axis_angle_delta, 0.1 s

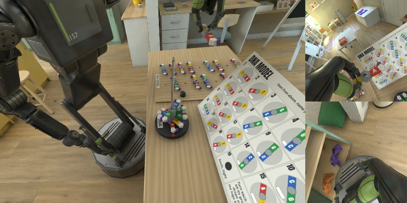R 121 -144 545, 10 87 -48, 43 -47 -77, 96, tips 15 -12 123, 21 106 124, 4 106 125, -13 107 122, -28 104 102. L 512 122 1155, 6 -7 -100, -85 -53 -1, 11, tips 14 -35 124, 24 -60 125, 6 -60 124, -10 -42 56, -22 -41 51. Base. Camera 620 -331 1307, -41 57 -71, 85 52 -8

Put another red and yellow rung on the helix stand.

right position: 0.0 0.0 0.0; rotation: -0.83 -0.56 -0.02 0.1
left position: -1.8 -4.4 -0.2; rotation: -0.62 0.72 -0.30 0.3; gripper: 0.0; thumb: 0.2 -1.8 -0.7; index: -0.2 1.0 -0.4; middle: 0.0 0.9 -0.4; ring: 0.0 0.0 0.0; little: 0.1 0.1 0.1
base: 0.0 0.0 0.0
